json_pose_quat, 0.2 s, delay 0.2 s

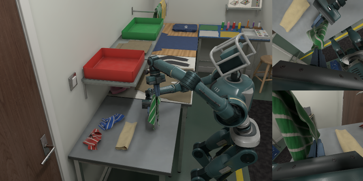R 519 121 118, -17 96 -20, 98 17 0, 2. L 471 120 284, -17 22 -96, -78 -62 0, 2. Base. Camera 267 1436 1095, 22 -83 -51, -97 -24 -3
{"right": {"position": [0.519, 0.121, 0.118], "rotation": [0.484, -0.500, -0.594, -0.405], "gripper": 0.002}, "left": {"position": [0.471, 0.120, 0.284], "rotation": [0.062, -0.892, 0.431, 0.124], "gripper": 0.002}, "base": [0.000, 0.000, 0.000]}

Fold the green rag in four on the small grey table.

{"right": {"position": [0.515, 0.112, 0.120], "rotation": [0.475, -0.506, -0.599, -0.399], "gripper": 0.000}, "left": {"position": [0.468, 0.118, 0.283], "rotation": [0.059, -0.889, 0.439, 0.119], "gripper": 0.000}}
